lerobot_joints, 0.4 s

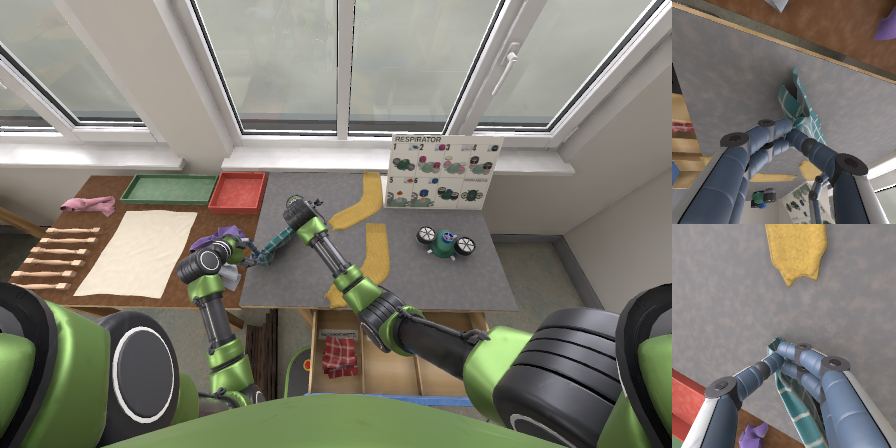R joints -39 21 83 -21 -54 -165, 598 121 854, 26 -4 -97, -88 -43 -22, 0, tips 0 -9 144, 12 2 146, -12 3 147. L joints 25 -15 123 31 -64 172, 448 270 855, 21 -37 -90, 97 21 14, 0, tips 0 12 144, 12 0 145, -12 -1 146. Torso joints 609. Base. Head 0 57. Camera 103 2 1601, 54 0 -84, 0 -100 0
{"right_j1.pos": -38.8, "right_j2.pos": 20.6, "right_j3.pos": 82.8, "right_j4.pos": -20.7, "right_j5.pos": -53.9, "right_j6.pos": -165.1, "right_grip.pos": 0, "right_thumb_x.pos": 0.0, "right_thumb_y.pos": -8.8, "right_thumb_z.pos": 144.1, "right_index_x.pos": 11.5, "right_index_y.pos": 2.3, "right_index_z.pos": 145.8, "right_middle_x.pos": -11.5, "right_middle_y.pos": 3.5, "right_middle_z.pos": 146.7, "left_j1.pos": 24.9, "left_j2.pos": -15.2, "left_j3.pos": 123.0, "left_j4.pos": 31.2, "left_j5.pos": -64.1, "left_j6.pos": 172.2, "left_grip.pos": 0, "left_thumb_x.pos": 0.0, "left_thumb_y.pos": 12.2, "left_thumb_z.pos": 143.8, "left_index_x.pos": 11.5, "left_index_y.pos": -0.1, "left_index_z.pos": 145.4, "left_middle_x.pos": -11.5, "left_middle_y.pos": -0.6, "left_middle_z.pos": 145.6, "t1.pos": 608.6, "forward.pos": 0.0, "left.pos": 0.0, "turn_left.pos": 0.0, "pan.pos": 0.1, "tilt.pos": 57.2}

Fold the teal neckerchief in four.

{"right_j1.pos": -38.7, "right_j2.pos": 15.7, "right_j3.pos": 85.8, "right_j4.pos": -22.1, "right_j5.pos": -51.0, "right_j6.pos": -163.9, "right_grip.pos": 0, "right_thumb_x.pos": 0.0, "right_thumb_y.pos": 15.0, "right_thumb_z.pos": 130.4, "right_index_x.pos": 11.5, "right_index_y.pos": -15.9, "right_index_z.pos": 135.7, "right_middle_x.pos": -11.5, "right_middle_y.pos": -17.1, "right_middle_z.pos": 135.2, "left_j1.pos": 23.1, "left_j2.pos": -17.4, "left_j3.pos": 121.9, "left_j4.pos": 30.6, "left_j5.pos": -63.3, "left_j6.pos": 172.2, "left_grip.pos": 0, "left_thumb_x.pos": 0.0, "left_thumb_y.pos": -10.4, "left_thumb_z.pos": 131.6, "left_index_x.pos": 11.5, "left_index_y.pos": 17.3, "left_index_z.pos": 135.8, "left_middle_x.pos": -11.5, "left_middle_y.pos": 17.0, "left_middle_z.pos": 135.6, "t1.pos": 608.6, "forward.pos": -0.2, "left.pos": -0.1, "turn_left.pos": 0.0, "pan.pos": 0.1, "tilt.pos": 57.2}
